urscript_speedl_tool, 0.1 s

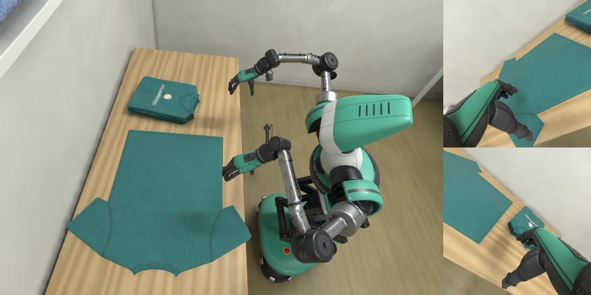R 199 886 1040, 0 100 0, -100 0 1, 90, tips 15 -4 125, 21 100 126, 4 103 125, -12 101 122, -28 101 104. L 167 889 577, 0 100 0, 100 0 7, 90, tips 15 4 125, 21 -100 126, 4 -103 125, -12 -100 122, -28 -101 104. Base. Camera 1134, 9 79 61, 99 -11 0

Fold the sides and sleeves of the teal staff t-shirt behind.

speedl(in_tool([0.088, 0.070, 0.094, 0.05, -0.01, 0.00]), a=5) # right
rq_move(21) # right
set_thumb([0.001, 0.032, -0.001]) # right
set_index([0.000, -0.032, -0.004]) # right
set_middle([0.000, -0.039, 0.000]) # right
set_ring([0.000, -0.050, 0.000]) # right
set_little([0.000, -0.044, 0.019]) # right
speedl(in_tool([-0.098, 0.006, 0.076, 0.00, 0.00, -0.28]), a=5) # left
rq_move(22) # left
set_thumb([0.001, -0.032, -0.001]) # left
set_index([-0.001, 0.042, -0.004]) # left
set_middle([0.000, 0.039, 0.000]) # left
set_ring([0.000, 0.055, 0.000]) # left
set_little([0.000, 0.044, 0.017]) # left
set_base([0.000, 0.000, 0.00])
